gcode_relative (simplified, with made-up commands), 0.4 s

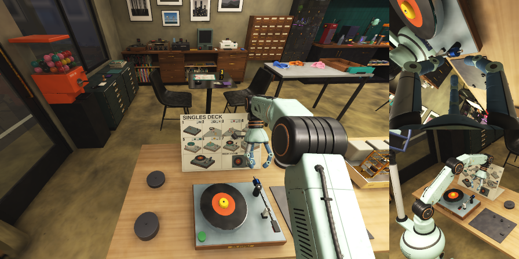R 470 -79 170, -60 1 -80, 38 -88 -30, 46, tips 0 -31 147, 27 16 147, -27 16 147. Base. Camera 59 205 681, 79 -5 -61, -6 -100 0

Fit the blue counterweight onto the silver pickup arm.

G91 G1 X0.4 Y0.0 Z17.3 A0.0 B0.0 C0.0 S45.6
